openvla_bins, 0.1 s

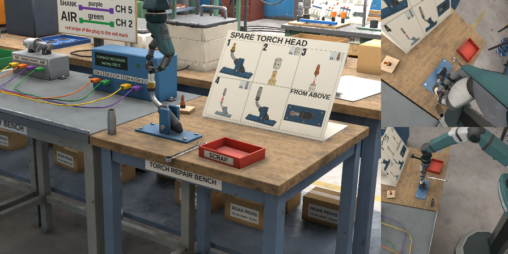R -113 -180 1830, -47 64 60, 61 73 -30, 4, tips 14 37 123, 24 59 125, 6 53 123. Base. Camera 582, 1 -95 -30

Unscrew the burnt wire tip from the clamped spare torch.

128 128 128 128 86 115 0 128 129 128 128 128 128 128 128 128 128 128 128
